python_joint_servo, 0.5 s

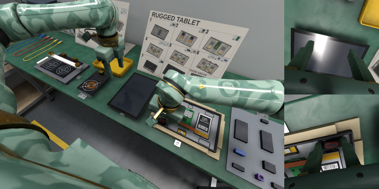R joints 100 2 -102 102 -124 94 -108, 387 61 830, 1 1 -100, 0 100 1, 35. L joints 111 67 -95 116 130 -111 -5, 455 321 934, 0 0 -100, 100 1 0, 66. Torso joints 238. Base. Camera 175 36 1264, 53 29 -80, 49 -87 0
right.servo_j([1.737, 0.033, -1.774, 1.778, -2.167, 1.647, -1.879])
right.gripper.move(0.035)
left.servo_j([1.929, 1.174, -1.654, 2.027, 2.273, -1.937, -0.081])
left.gripper.move(0.066)
torso.move(0.238)
base.move(0.000, 0.000, 0.000)

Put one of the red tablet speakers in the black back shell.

right.servo_j([1.753, 0.040, -1.765, 1.790, -2.154, 1.655, -1.888])
right.gripper.move(0.050)
